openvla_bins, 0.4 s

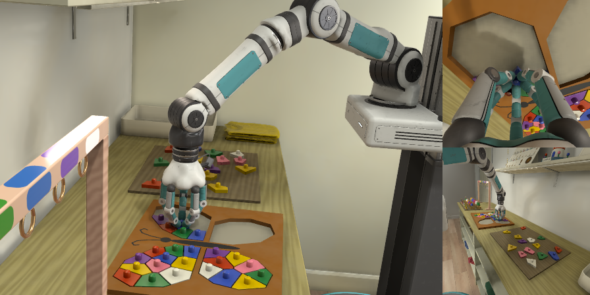R -93 169 1236, -7 96 28, 3 29 -96, 16, tips 0 -17 146, 16 -5 147, 9 13 146, -9 13 146, -16 -5 147. Base. Camera 1313, 7 -96 -28

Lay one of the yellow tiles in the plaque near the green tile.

129 120 125 128 135 130 34 128 128 128 129 127 128 129 129 128 127 129 128 128 128 128 128 128 128
